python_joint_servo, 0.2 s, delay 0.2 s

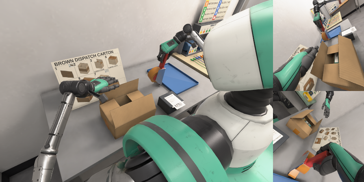R joints 56 49 -24 80 88 -91 -72, 558 -313 250, 26 -4 -97, 11 99 -1, 17, tips 17 30 124, 24 61 125, 6 62 125, -10 43 56, -22 42 51. L joints 32 54 -23 119 80 -63 -20, 463 140 214, 14 -19 -97, -50 83 -24, 30, tips 55 -104 74, 27 -144 96, 5 -153 102, -17 -145 97, -39 -123 85. Torso joints 280. Base. Camera 0 312 692, 59 -46 -66, -56 -83 7
right.servo_j([0.976, 0.856, -0.421, 1.402, 1.538, -1.588, -1.264])
right.gripper.move(0.017)
right.move_thumb(0.017, 0.030, 0.124)
right.move_index(0.024, 0.061, 0.125)
right.move_middle(0.006, 0.062, 0.125)
right.move_ring(-0.010, 0.043, 0.056)
right.move_little(-0.022, 0.042, 0.051)
left.servo_j([0.553, 0.942, -0.405, 2.078, 1.399, -1.099, -0.349])
left.gripper.move(0.030)
left.move_thumb(0.055, -0.104, 0.074)
left.move_index(0.027, -0.144, 0.096)
left.move_middle(0.005, -0.153, 0.102)
left.move_ring(-0.017, -0.145, 0.097)
left.move_little(-0.039, -0.123, 0.085)
torso.move(0.280)
base.move(0.000, 0.000, 0.000)

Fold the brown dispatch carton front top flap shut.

right.servo_j([1.109, 0.799, -0.468, 1.274, 1.541, -1.714, -1.223])
right.gripper.move(0.001)
right.move_thumb(0.018, 0.061, 0.111)
right.move_index(0.021, 0.044, 0.119)
right.move_middle(0.005, 0.047, 0.117)
right.move_ring(-0.011, 0.042, 0.056)
right.move_little(-0.022, 0.042, 0.050)
left.servo_j([0.550, 0.943, -0.403, 2.078, 1.402, -1.097, -0.352])
left.gripper.move(0.029)
left.move_thumb(0.055, -0.103, 0.075)
left.move_index(0.027, -0.144, 0.097)
left.move_middle(0.004, -0.154, 0.101)
left.move_little(-0.040, -0.123, 0.085)
